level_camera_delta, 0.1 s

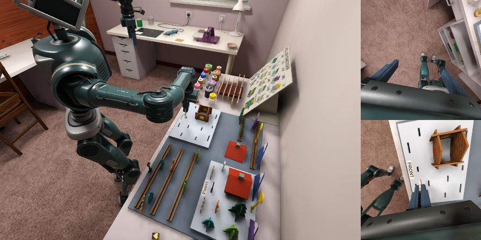R 30 615 691, 0 100 1, 96 0 -28, 3. L -281 400 1070, 0 100 0, 41 0 -91, 110. Base. Camera 1601, 0 71 71, 100 0 0

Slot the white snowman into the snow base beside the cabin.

R526506548500504499498 L500500500 B500500500
